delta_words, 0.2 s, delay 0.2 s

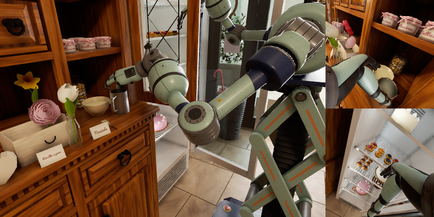R 141 15 1227, 0 100 0, -82 0 57, 96, tips 15 -12 123, 21 106 124, 4 106 125, -13 107 122. L -188 224 835, -37 63 69, 88 0 48, 93, tips 15 7 124, 24 -101 126, 6 -101 125, -10 -40 66. Camera 1296, -1 38 92, 100 3 0

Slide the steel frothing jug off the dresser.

R right 0 L left 4 down 10 away 10 tipaway 0 open 1t500500500i500500500r500500500
